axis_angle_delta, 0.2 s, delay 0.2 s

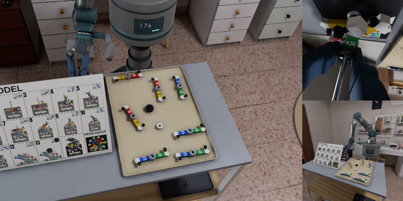R 475 -342 95, 68 -20 -70, 30 96 1, 22. Base. Camera 1232 -298 962, -57 19 -80, 21 97 8

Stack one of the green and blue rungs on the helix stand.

position: 0.0 0.0 -0.6; rotation: 0.99 0.02 -0.14 0.1; gripper: 0.0
